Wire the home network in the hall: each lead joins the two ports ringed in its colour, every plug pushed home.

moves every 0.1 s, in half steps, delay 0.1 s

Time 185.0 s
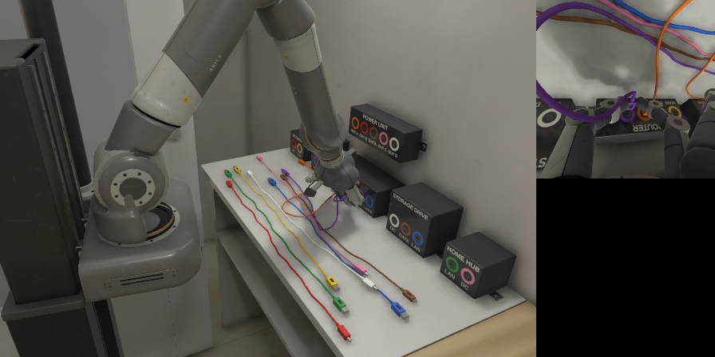C527 R553646504533586539444485581011t500493672i530624657m500528679r470592675e493503440

R514500508m500483496r500516492
R511500505m500482495r500512493
R509500504m500481494r500510495
R507500503
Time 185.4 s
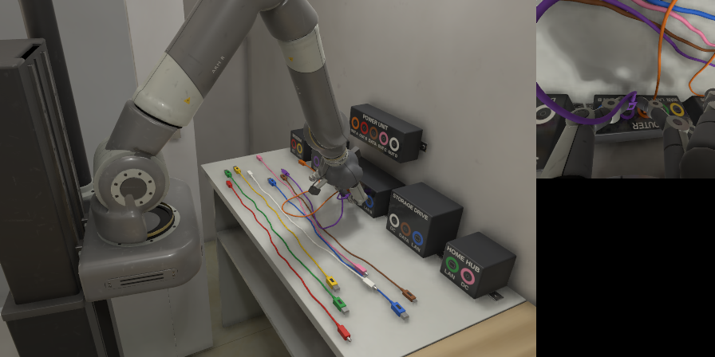C527 R556645506533586539444485582011t500493672i530624657m500527680r470611666e494504440

R507500503
R507500503
R506500501
R506498501
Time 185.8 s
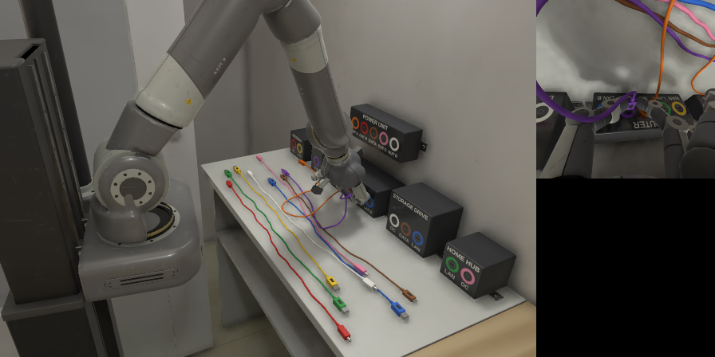C527 R557646507533586539444485581011t500493672i530624657m500527679r470615664e495505440

R507498503
hold
hold
hold
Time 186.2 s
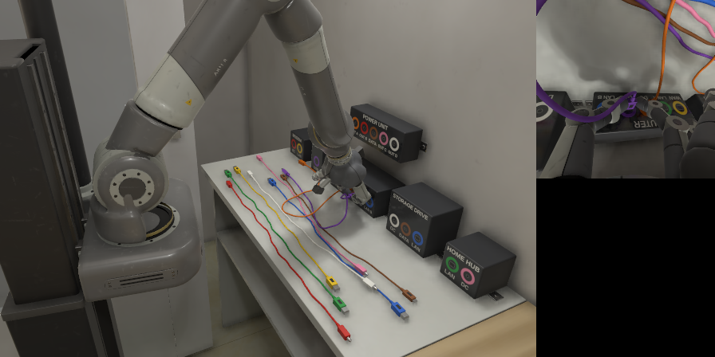C527 R558645507533586539444485581011t500493672i530624657m500527679r470615664e496505439

hold
hold
hold
hold
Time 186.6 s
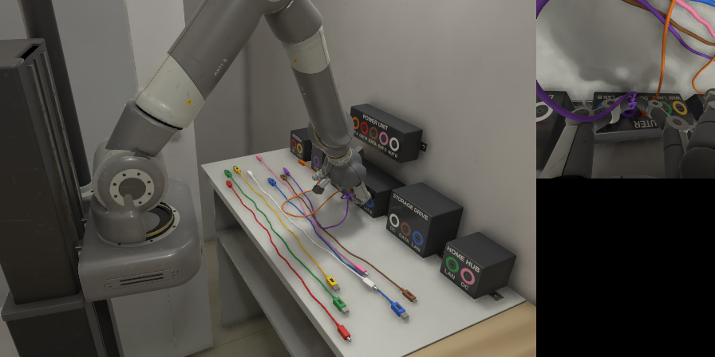C527 R558645507533586539444485581011t500493672i530624657m500527679r470615664e496505439

hold
hold
Rt500511495m500487498r500508494
Rt500514493m500486498
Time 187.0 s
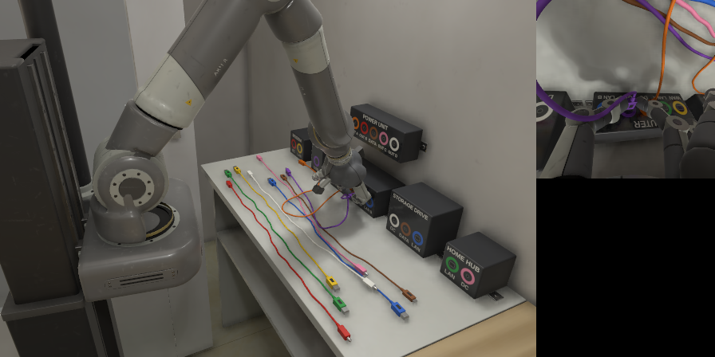C527 R558645507533586539444485581011t500493672i530624657m500527679r470616664e496505439

Rr500507495
Rt500511494m500483496r500505496
Rt500509495m500481495
Rt500508496
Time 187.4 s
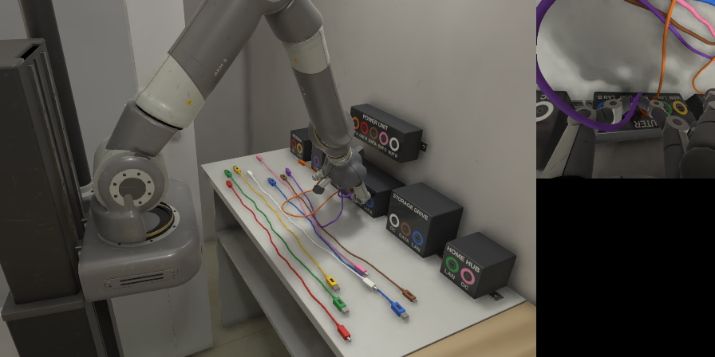C527 R558645507533586539444485581010t500497671i530624657m500530681r470625656e496505439

hold
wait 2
R504500500
R505500498
R507500499
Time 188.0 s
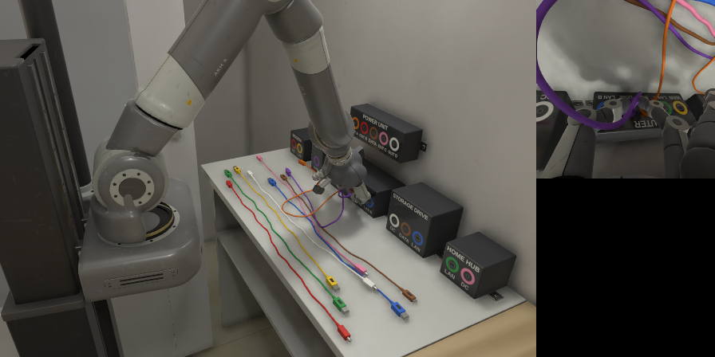C527 R558646507533586539444485581010t500497671i530624657m500530681r470626656e496505439

hold
R508498501
R510498502
hold
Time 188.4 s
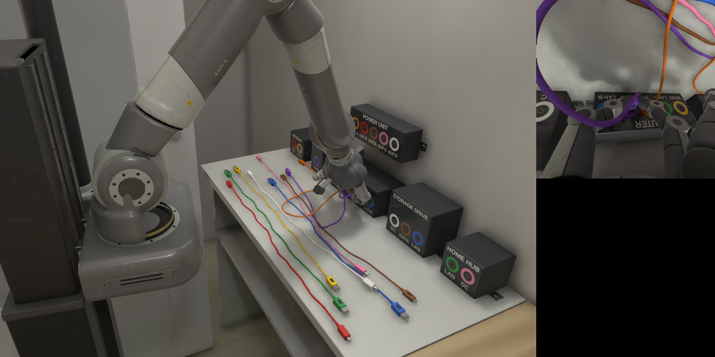C527 R558645507533586539444485581010t500497671i530624657m500530681r470626656e496505439

hold
hold
R503500499
R495500496
R486500492
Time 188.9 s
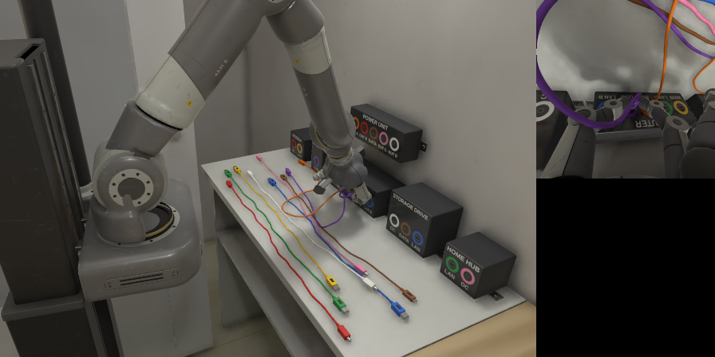C527 R558645507533586539444485581010t500497671i530624657m500530681r470626656e496505439

R481500489
R478500495
R481500498
R484500502
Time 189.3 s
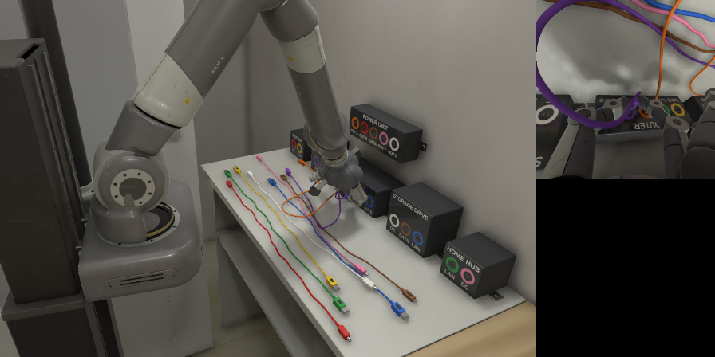C527 R554646505533586539444485581010t500497671i530624657m500530681r470626656e493503440

R487500505
R492500503
hold
hold
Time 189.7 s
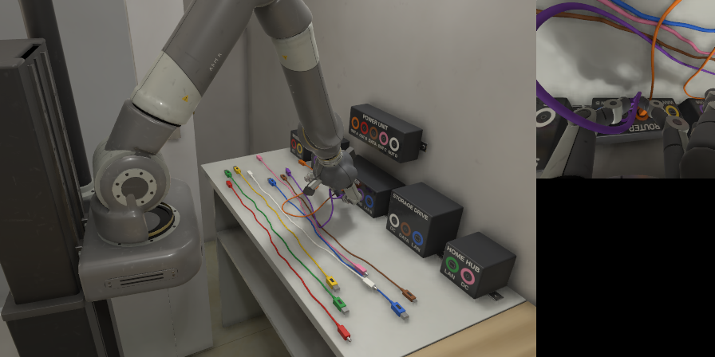C527 R552646506534586539444485582010t500497671i530624657m500530681r470626656e492503441

hold
hold
Rt500494504m500482494r500498502
Rt500505498i500495505m500463484r500493506
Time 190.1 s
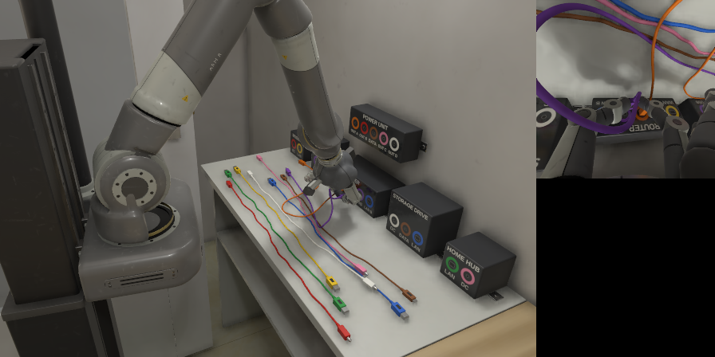C527 R552646505533586539444485582011t500495672i530624657m500529681r470626656e492503441

Rt500518490i500493506m500449473
Rt500529482i500493506m500450472r500493506
Ri500492506m500452473r500492506
Ri500492506r500492506
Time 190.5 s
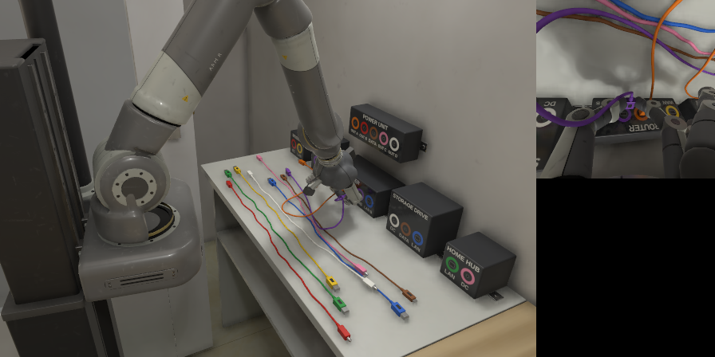C527 R552646505533586539444485582009t500491673i530617664m500524679r470617664e492503441

Rt500528483i500492506r500492506
Rt500527483i500492505r500492505
Ri500492505r500492505
Ri500493504r500493504
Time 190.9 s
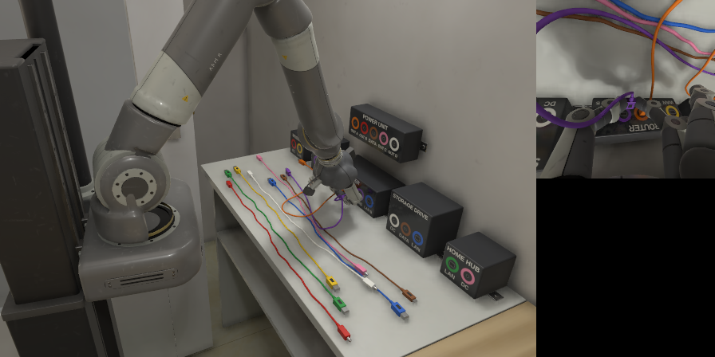C527 R552646505533586539444485582009t500492673i530606671m500524679r470606671e492503441

Ri500493504m500452474r500493504
hold
Ri500496502r500495502
hold
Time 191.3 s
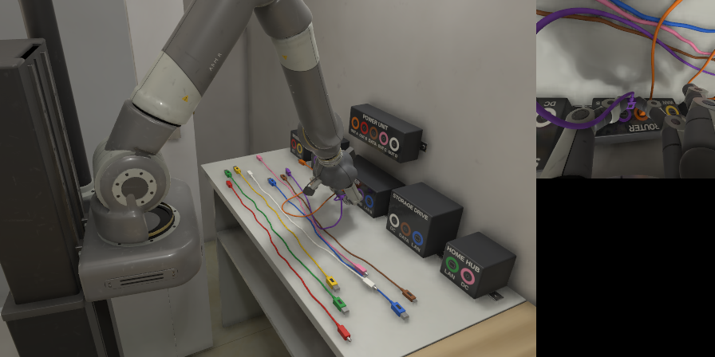C527 R552646505533586539444485582009t500492673i530599675m500524679r470598675e492503441

Rt500527483i500498501r500497501
Ri500509494r500509495
Ri500518489r500518489
Ri500518488r500518489
Ri500517487r500517487
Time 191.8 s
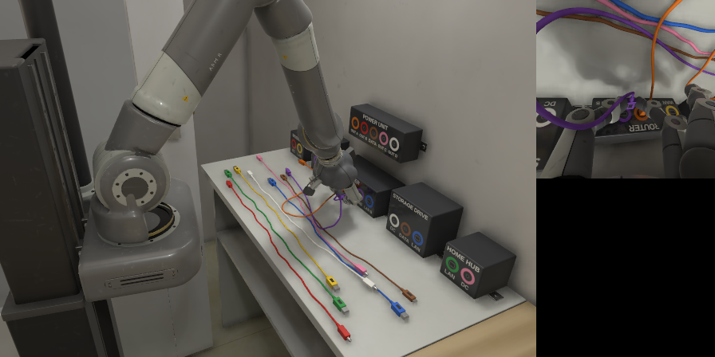C527 R552646505533586539444485582009t500492673i530612667m500525679r470609668e492503441

Ri500512490r500513490
Rr500509492
Rr500505496
hold
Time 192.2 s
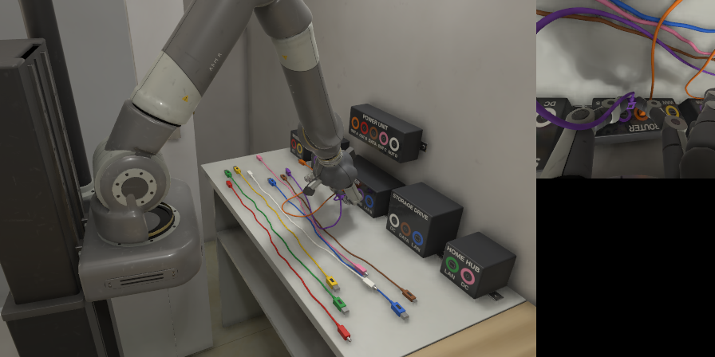C527 R552646505533586539444485582009t500492673i530626656m500525679r470625657e492503441

hold
hold
R503500499501506494500
R507500499502512490500
R511498505
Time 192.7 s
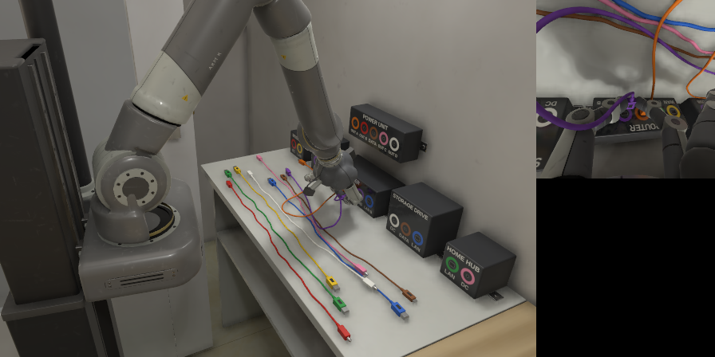C527 R553646505537585538446486583009t500492673i530626656m500525679r470626655e488502446

R515500505501502498500
R516500503
R511500505
R508498506
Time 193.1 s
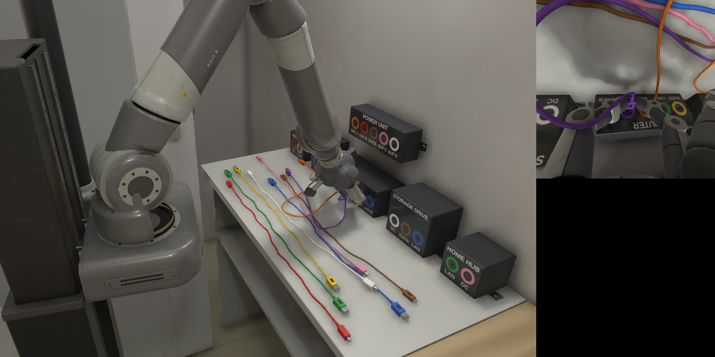C527 R556645506539584538448486584009t500492673i530626656m500525679r470626655e490503447

R507500503
R507500503
R507498503
R507498503
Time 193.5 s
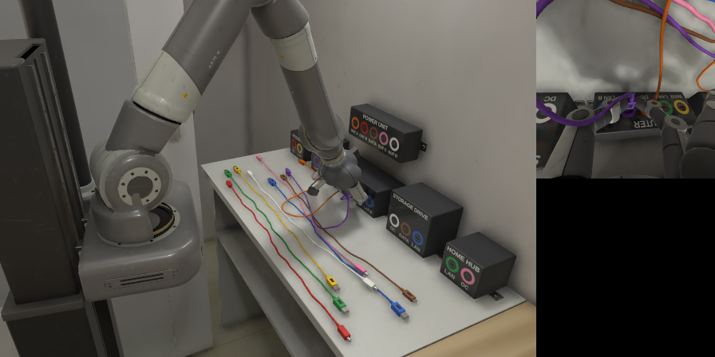C527 R557646507539584538448486584009t500492673i530626656m500525679r470626655e490504447

R509500504
R511500505
R513500506
hold
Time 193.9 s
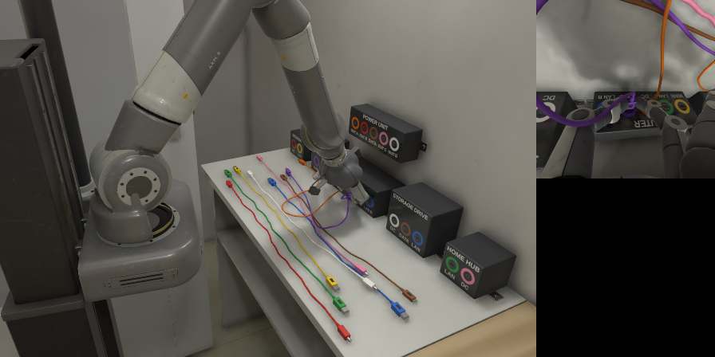C527 R558646507539584538448486584009t500493672i530626656m500525679r470626655e491504447

hold
hold
R514498508
R516498509
R517498510
